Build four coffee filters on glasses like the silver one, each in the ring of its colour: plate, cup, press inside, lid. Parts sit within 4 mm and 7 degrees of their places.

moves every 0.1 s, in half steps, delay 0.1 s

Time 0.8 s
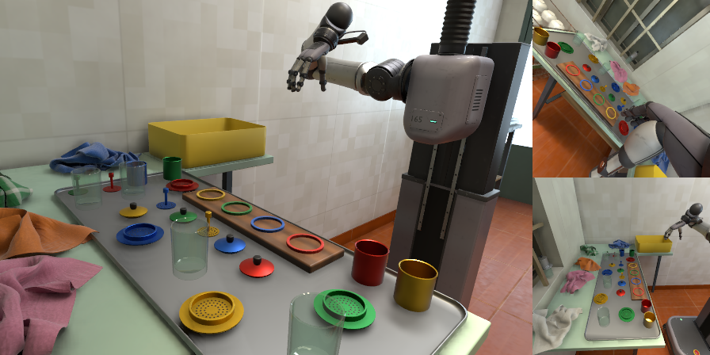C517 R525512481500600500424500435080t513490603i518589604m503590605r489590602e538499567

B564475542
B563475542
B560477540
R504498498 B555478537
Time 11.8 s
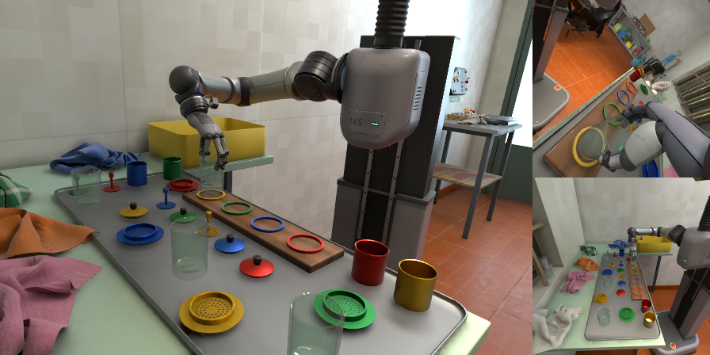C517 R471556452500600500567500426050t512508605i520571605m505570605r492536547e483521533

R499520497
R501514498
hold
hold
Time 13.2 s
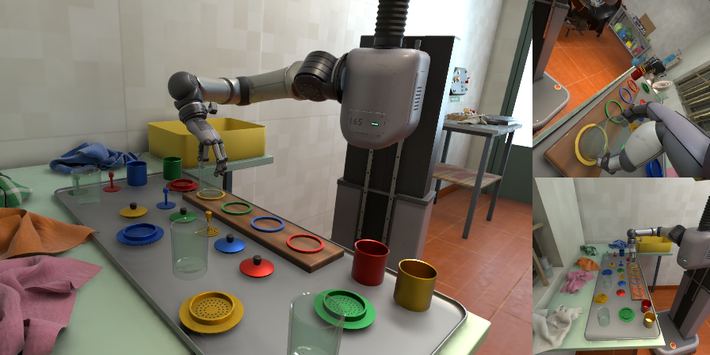C517 R470558451500600500567500426060t513503604i520576605m505575605r492536547e483520533

R454444487500510500500t500491500r500498505
R419452478500520500500i500505500r500499505
R393468471500530500500t500499500r500499504
R376484467500538500500r500500503
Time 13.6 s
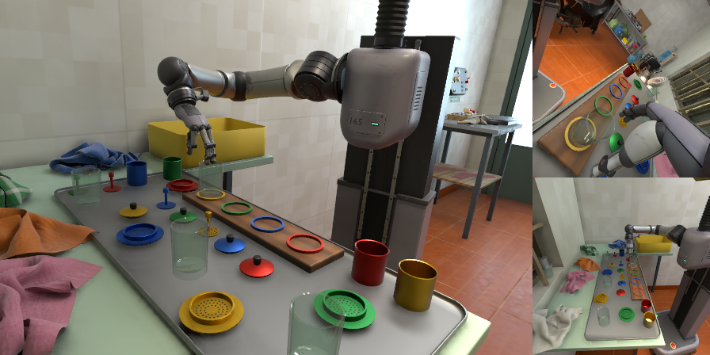C517 R462550449500600500562500422078t512494604i520585605m506585605r492534553e480517531

R369492468499544502500
R371496469501546503500
R373500470501548503500
R374504468501548503500
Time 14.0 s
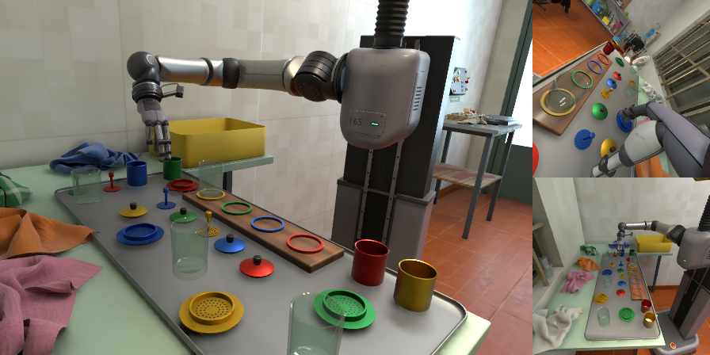C517 R441549445501600500542500409079t512493604i520585605m506585605r492534555e474507524

R372506467499548502500
R375510469499544502500
R382514471499538502500
R398518474501530503500
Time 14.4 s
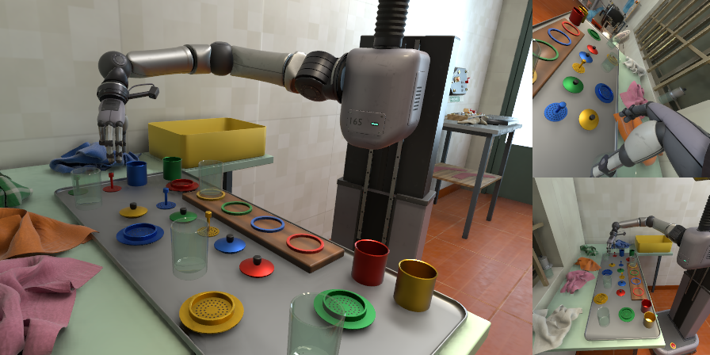C517 R420550440501600500517500401079t512493604i520585605m506585605r492534555e469497512

R418522480501522503500
R446522485
R469520493
R486512496
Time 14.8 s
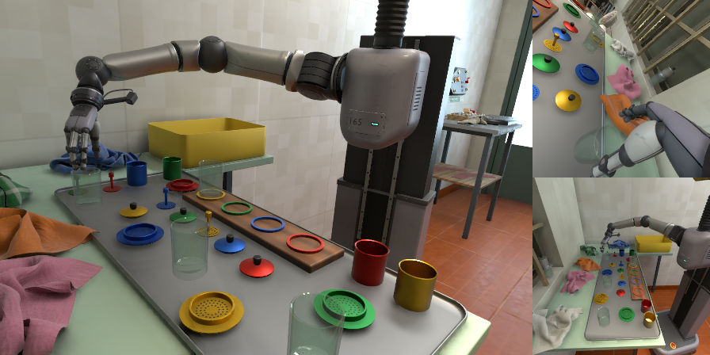C517 R407554437500600500505500400079t512493604i520585605m506585605r492534555e465495498

R498506499500502500500
hold
hold
hold
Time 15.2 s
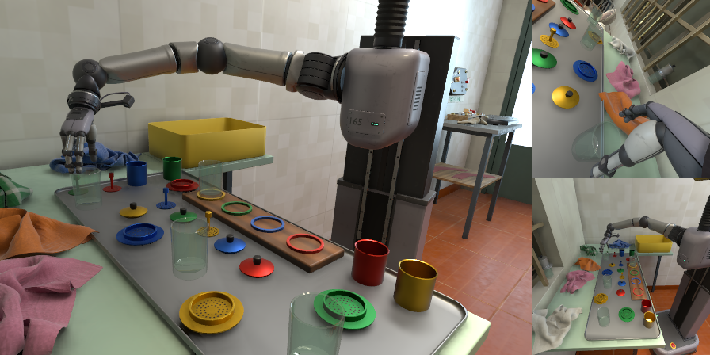C517 R405555436500600500504500400079t512493604i520585605m506585605r492534555e464496496

R502520501t500504500i500496500m500495500
R503540499t500512500i500488500m500487500
R501548498i500488500
R501538498t500510499i500489499m500489500
R503522499t500504500i500496500m500495500
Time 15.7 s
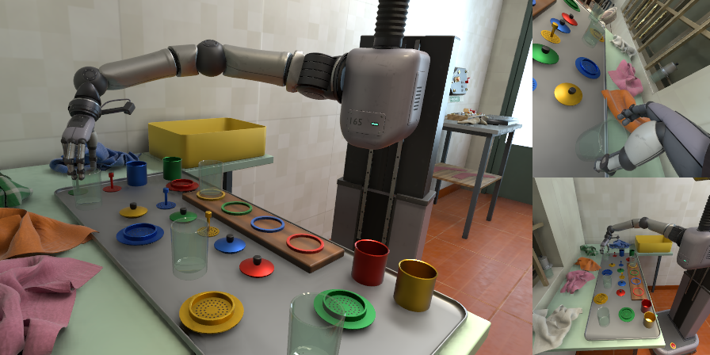C517 R405560436501600500504500400059t513503605i520575605m505575605r492534555e464498495

Rt500501500i500496500m500496500
Rt500507500m500498500
R502500501t501515499i499495500m500496499r500500498
Rt501521498i499493500m500493499
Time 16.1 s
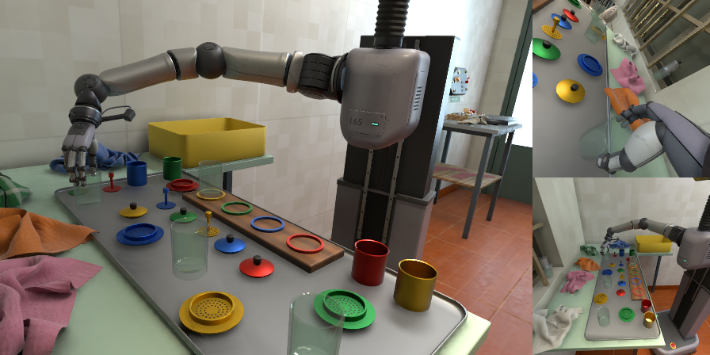C517 R406563436500600500504500400052t512505604i520571605m505570605r492534555e464499494

Rt501519499i499492500r500500497
R503486499t501519498i499490499m500491499
R510472499r500500498
R534454498500498500500r500500498
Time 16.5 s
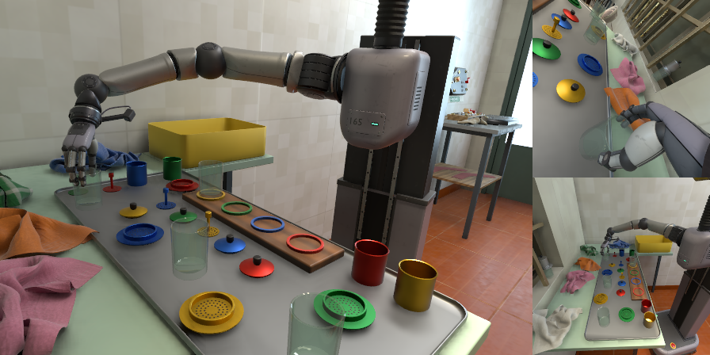C517 R405563436500600500504500400050t512508605i520571605m505571605r492534552e464499494

R565442498500496500500r500500498
R598440498500490500500
R623446497499486502500r500500498
R637458496500484500500
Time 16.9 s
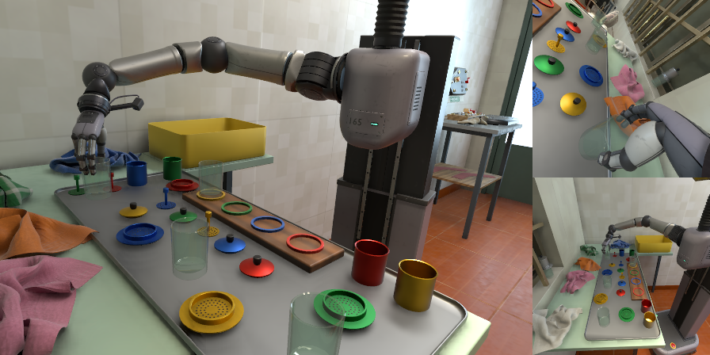C517 R413555436500600500506500400050t512508605i520571605m505570605r492534550e466495503

R644468493500482500500
R645476494500480500500r500501499
R646482493500478500500
R647486495498478499500
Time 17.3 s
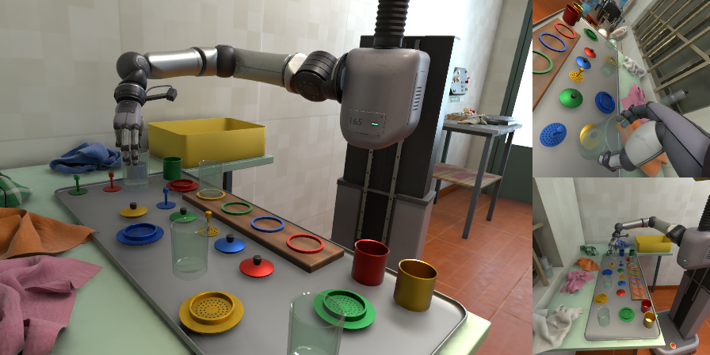C517 R435550435500600500516500401050t512508605i520571605m505570605r492534549e471500518

R647490495498478499500
R646496497501478498500r500501499
R644502496501480498500e517532522
R637510496501482498500e512518515
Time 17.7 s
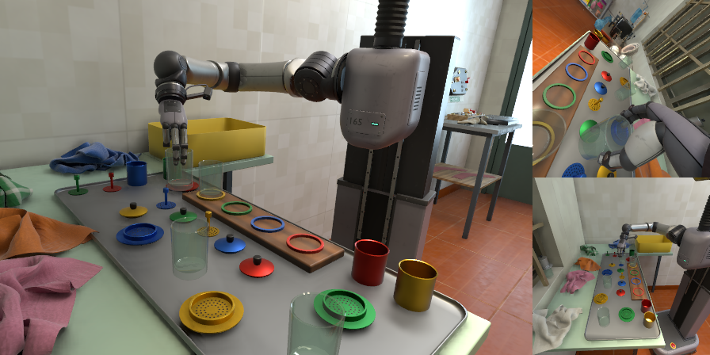C517 R459548434500600500528500404050t512508605i520571605m505570605r492535548e475511525

R630518496500484500500
R610524498500488500500
R587528498498492499500
R556528497
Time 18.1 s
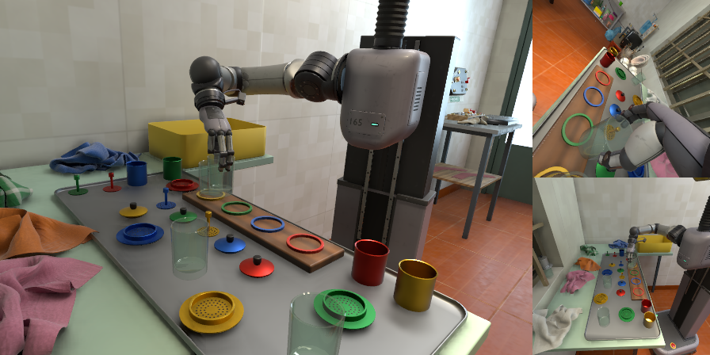C517 R480551433499600500536500407050t512508605i520571605m505570605r492536547e477513527

R533526497
R515516498
hold
hold
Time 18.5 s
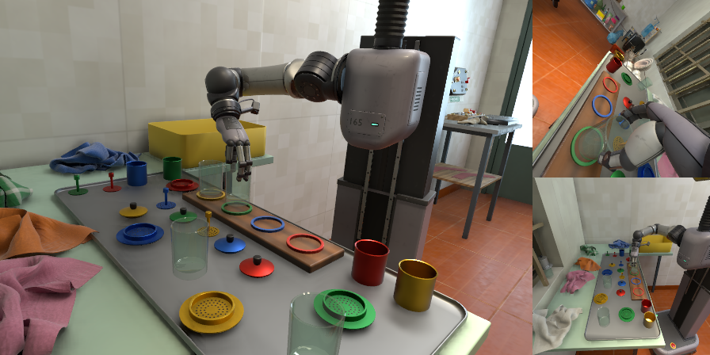C517 R488555433500600500538500407050t512508605i520571605m505570605r492536547e477514528

hold
R500504500
R498510499502500501500
R498516499
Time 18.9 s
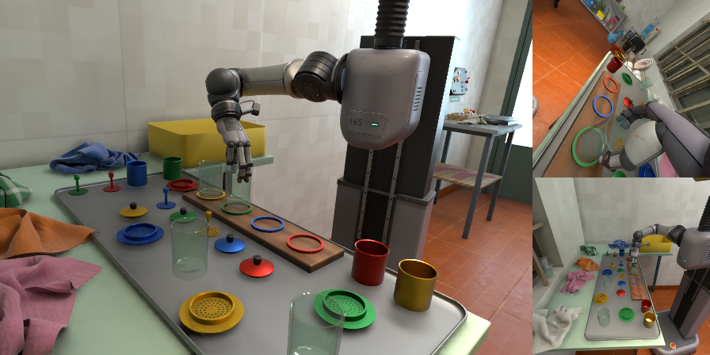C517 R488556433500600499538499408050t512508605i520571605m505570605r492536547e477514528

R498520499
hold
R501508498
hold
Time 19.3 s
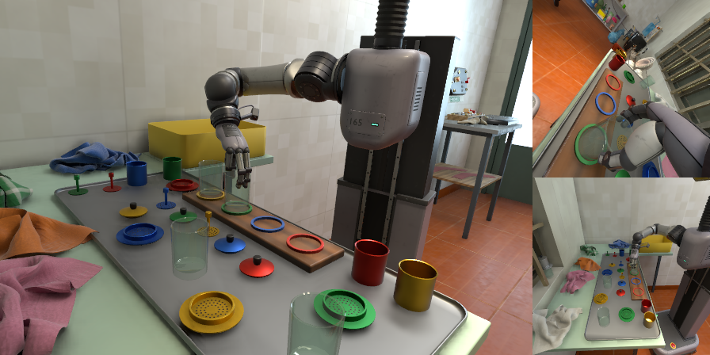C517 R487559433500600500538500408050t512508605i520571605m505570605r492536547e477514528

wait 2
R501500498t501514499i499492500m500493499
R501502498t500505500i500497500m500498500
Rt500499500i500501500m500501500
R501498498t500498500i500502500m500502500
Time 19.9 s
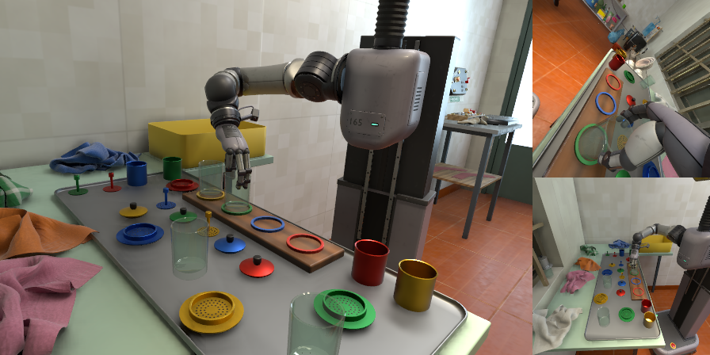C517 R487559433500600500538500408051t513507605i520571605m505571605r492536547e477514527

R502486497t500497500i500504500m500504500
R501468494t500496500i500504500m500504500
R496444472t500489500i500511500m500512500r500499504
R489428446t500489500i500508501m500511500
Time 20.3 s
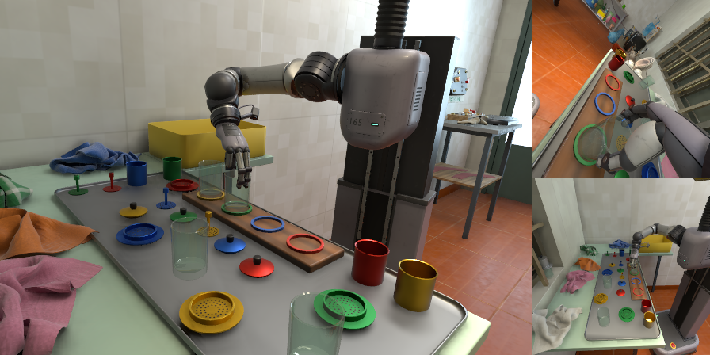C517 R487557433500600500538500407058t512504605i520575605m505574605r492536547e477513527

R480432412i500507500r500499504
R475448385i500503500r500499504
R471472369r500499504
R470488360
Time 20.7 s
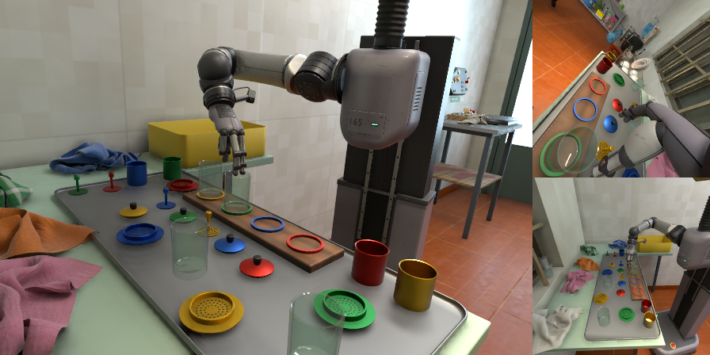C517 R484547422500600501538501408079t512493604i520584606m506585605r492534552e470497515

R469504358r500500502
R471514359
R474526365
R474532375
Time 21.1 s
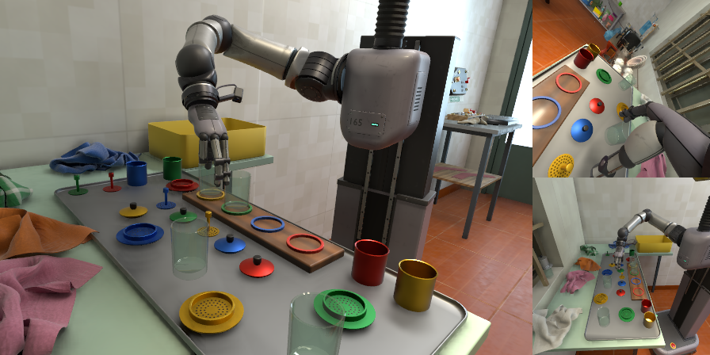C517 R479546399500600501538501408080t512493604i520586606m506585605r492534555e467483491

R479536395
R483536418
R489532446
R493526470
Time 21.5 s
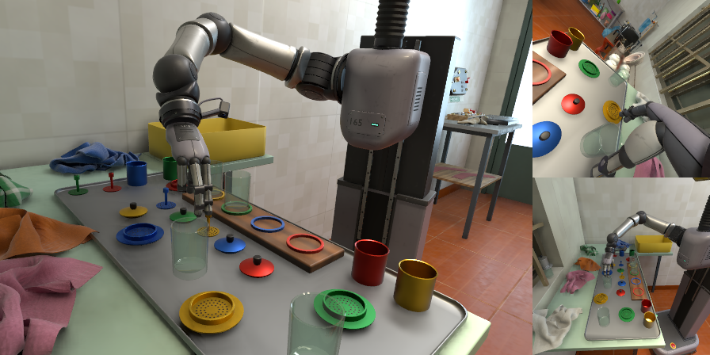C517 R475552380500600501538501408080t512493604i520586606m506585605r492534555e468485471

R497516486
R500508496
hold
hold
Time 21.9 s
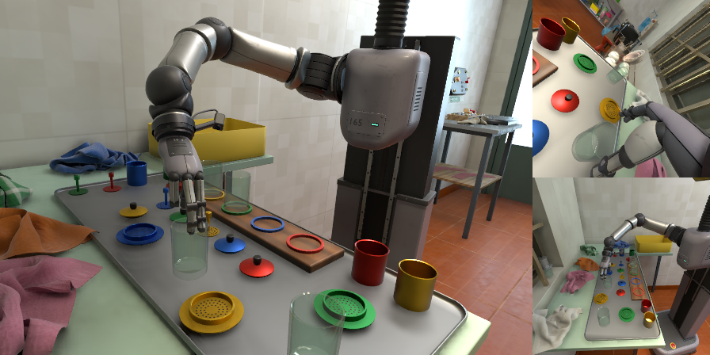C517 R473555376500600500538500408080t512493604i520586606m506585605r492534555e468488467

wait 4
R503498502
hold
hold
R502498501
hold
R502502501t500505500i500498500m500496500
R500520500t500513500i500490500m500488500
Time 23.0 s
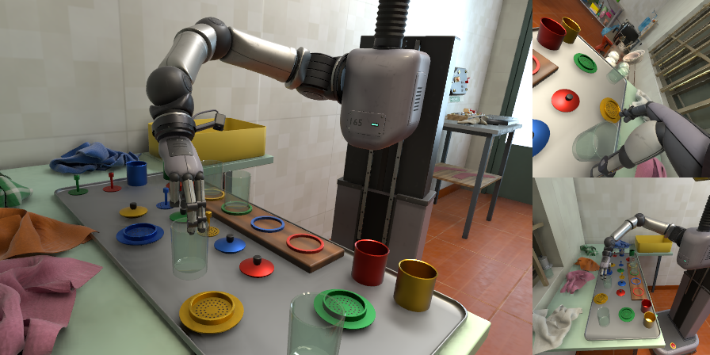C517 R473555377500600500538500408079t512493604i520585606m506585605r492534555e468488467

R500540500i500490500e495526492
R501546498t500511500i500491499m500488500e494532494
R503538499t500505500i500492500m500495500e496524495
R503522499t500502500i500496500m500495500
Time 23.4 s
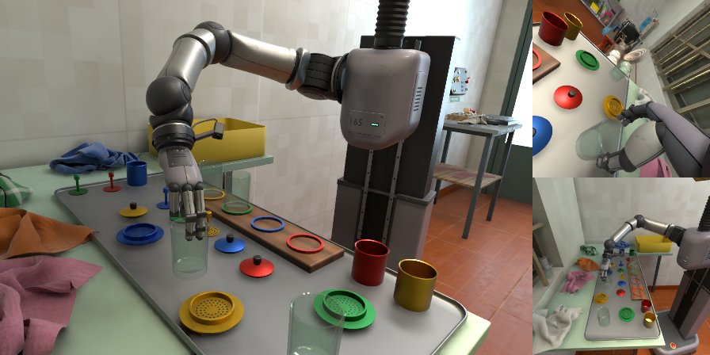C517 R473560377500600500538500408056t512505604i520575606m505573605r492534555e468491466

Ri499500500m500499500
Rt501509500i499498500m500497499r500500499
Rt501516499i499495500m500494499r500500497
Rt501520498i500491500m500492499
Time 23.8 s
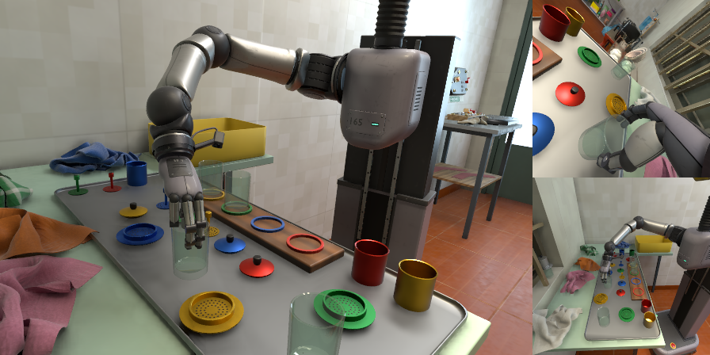C517 R473563376500600500538500408053t512506604i520572606m505571605r492534555e467492466

R502498501t501518498m500492499
R502488501i500490499m500490498r500500498
R505476503t501518498r500500498
R515454514500498500500i499491499r500500498
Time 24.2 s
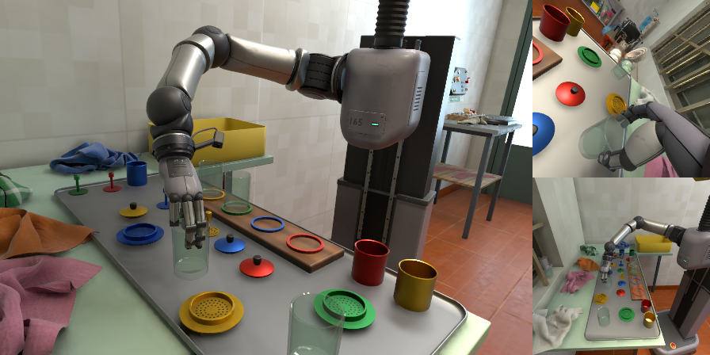C517 R473563377500600500538500408050t513508605i520572605m506571605r492534552e467492466

R529438532
R548432559500494500500m499491499r500500498
R564438578500490500500
R576452593500486500500
